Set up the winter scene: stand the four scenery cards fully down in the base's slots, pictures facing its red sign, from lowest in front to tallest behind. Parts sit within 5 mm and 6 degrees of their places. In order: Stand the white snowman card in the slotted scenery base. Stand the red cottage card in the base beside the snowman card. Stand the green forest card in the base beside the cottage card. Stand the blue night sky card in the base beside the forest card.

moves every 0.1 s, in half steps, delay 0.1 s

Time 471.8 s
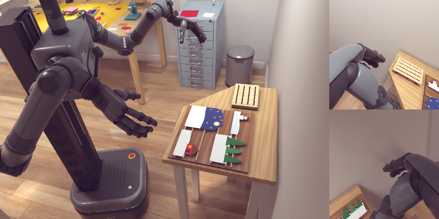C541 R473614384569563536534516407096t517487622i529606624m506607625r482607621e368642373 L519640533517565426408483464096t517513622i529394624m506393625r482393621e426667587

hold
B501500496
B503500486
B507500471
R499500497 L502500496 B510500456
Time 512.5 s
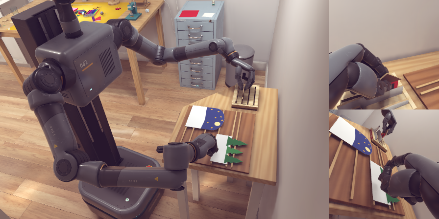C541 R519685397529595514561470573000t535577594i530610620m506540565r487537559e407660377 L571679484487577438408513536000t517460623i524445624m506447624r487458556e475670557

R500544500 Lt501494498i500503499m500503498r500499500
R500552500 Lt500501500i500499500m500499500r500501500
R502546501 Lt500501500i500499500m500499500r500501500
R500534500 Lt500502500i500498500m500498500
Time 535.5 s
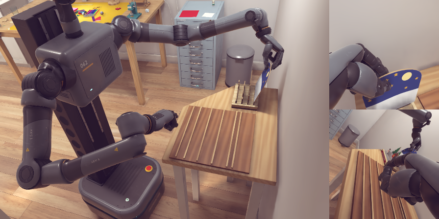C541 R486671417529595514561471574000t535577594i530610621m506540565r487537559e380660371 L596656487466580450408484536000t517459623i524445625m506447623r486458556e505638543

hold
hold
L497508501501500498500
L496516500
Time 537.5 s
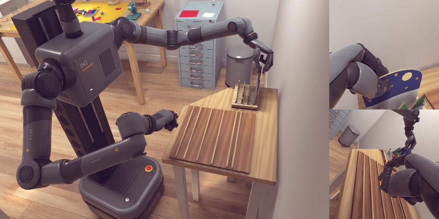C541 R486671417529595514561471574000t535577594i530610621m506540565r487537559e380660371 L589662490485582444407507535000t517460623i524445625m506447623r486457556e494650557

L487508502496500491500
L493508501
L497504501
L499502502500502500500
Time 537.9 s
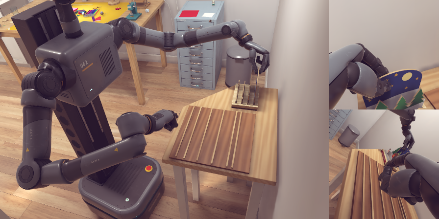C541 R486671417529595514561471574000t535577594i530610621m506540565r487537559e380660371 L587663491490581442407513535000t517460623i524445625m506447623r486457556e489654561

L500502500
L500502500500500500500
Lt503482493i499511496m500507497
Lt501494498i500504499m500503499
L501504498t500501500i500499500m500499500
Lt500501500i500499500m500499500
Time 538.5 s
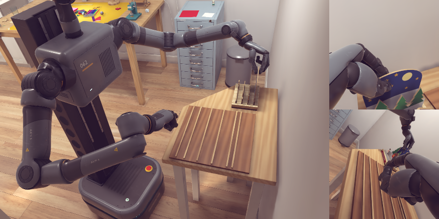C541 R486671417529595514561471574000t535577594i530610621m506540565r487537559e380660371 L586663491490581442407513535000t517460623i524445625m506446624r486457556e489654561

Lt500501500i500498500m500498500
Lt500502500i500498500m500498500
Lt500506500i501494500m500494500r500501502
L500494500t500511500i501491500m500490501r500501505
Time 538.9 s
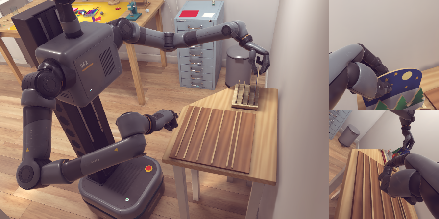C541 R486671417529595514561471574000t535577594i530610621m506540565r487537559e380660371 L587664490490581442407513535003t517463624i524442625m506444624r486457556e489654561

L500488500t500509500r500501505
L499470502r500501505
L497450505r500501505
L485434517r500501504
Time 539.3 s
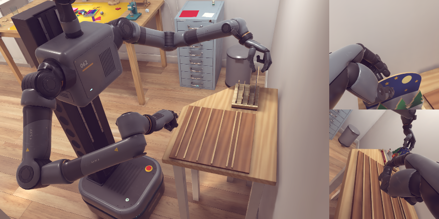C541 R486671417529595514561471574000t535577594i530610621m506540565r487537559e380660371 L586660491490581442407513535021t517472623i525434625m506434625r487459562e489653561

L471428530r500501503
L460430542
L455438547500500500500
L464454540
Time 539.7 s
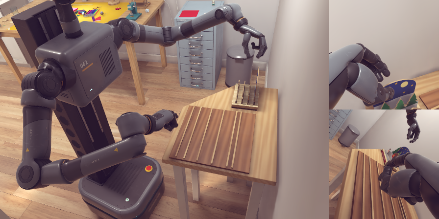C541 R486671417529595514561471574000t535577594i530610621m506540565r487537559e380660371 L580645498490581442407513535022t517473623i525434625m506434625r487460566e488649567

L475470526
L488488510
hold
L500500500
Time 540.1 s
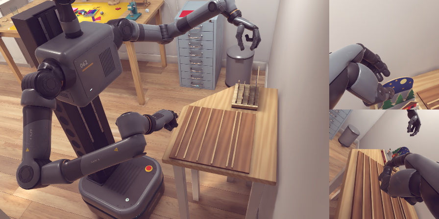C541 R486671417529595514561471574000t535577594i530610621m506540565r487537559e380660371 L575639502490581442407513535022t517473623i525434625m506434625r487460566e484647572

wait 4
L499500502
hold
hold
hold
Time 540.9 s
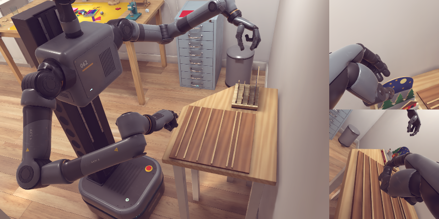C541 R486671417529595514561471574000t535577594i530610621m506540565r487537559e380660371 L575639503490581443407513535022t517473623i525434625m506434625r487460566e484647572

hold
hold
hold
L500498500
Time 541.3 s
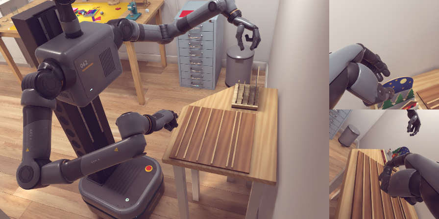C541 R486671417529595514561471574000t535577594i530610621m506540565r487537559e380660371 L575639503490581443407513535022t517473623i525434625m506434625r487460566e484647572

hold
hold
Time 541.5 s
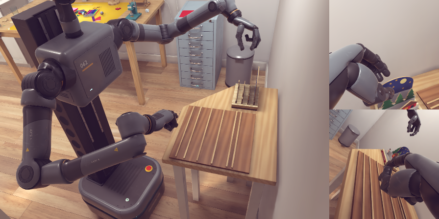C541 R486671417529595514561471574000t535577594i530610621m506540565r487537559e380660371 L575639503490581443407513535022t517473623i525434625m506434625r487460566e484647572

L500500500
done
